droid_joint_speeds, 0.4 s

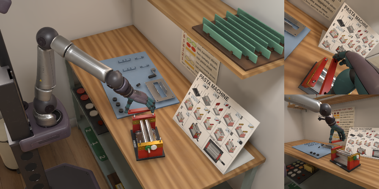R joints -9 14 -57 104 43 43 -57, 454 -258 177, -3 -2 -100, 97 -22 -2, 96, tips 15 -16 121, 21 111 121, 4 111 123, -12 105 122, -28 103 103. Torso joints 618. Base. Camera -47 -1334 1290, 33 68 -65, 90 -44 -1

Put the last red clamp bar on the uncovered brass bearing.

[0.82, 0.49, 0.19, -0.50, 0.44, 0.39, -0.44, 0.00, 0.000, 0.000, 0.000, 0.000, 0.000, 0.000, 0.000, 0.000, 0.000, 0.000, 0.000, 0.000, 0.000, 0.000, 0.000, 0.000, 0.000, 0.000, 0.000]
